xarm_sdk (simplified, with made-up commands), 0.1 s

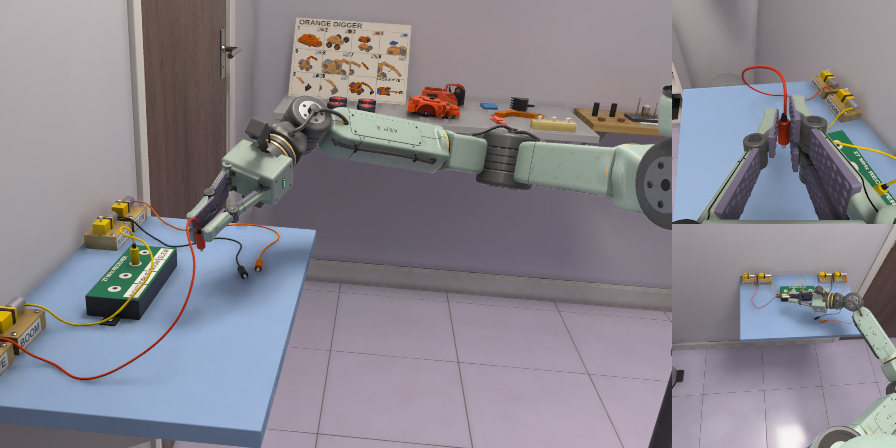R 830 21 127, 39 85 -36, 92 -35 18, 10. Camera 620 812 459, 5 -93 -37, -100 -8 6
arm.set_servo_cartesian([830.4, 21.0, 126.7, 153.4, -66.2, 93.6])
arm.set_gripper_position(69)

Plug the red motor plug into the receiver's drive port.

arm.set_servo_cartesian([849.1, 18.0, 137.5, 174.8, -78.5, 62.4])
arm.set_gripper_position(0)
